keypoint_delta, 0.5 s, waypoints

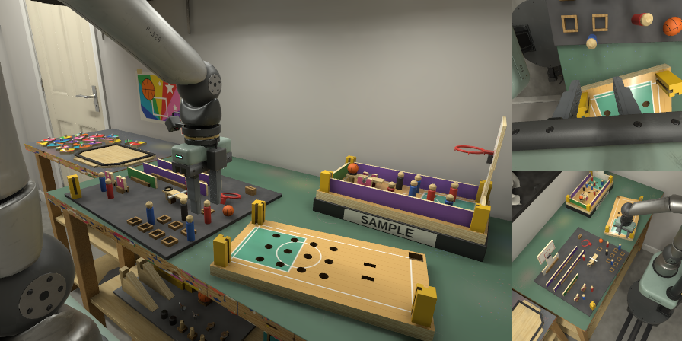R -96 261 556, 1 100 0, 59 0 81, 42. Base. Camera 1221, 0 33 94, 100 -1 0

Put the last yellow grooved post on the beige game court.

R327495603494500506504500497
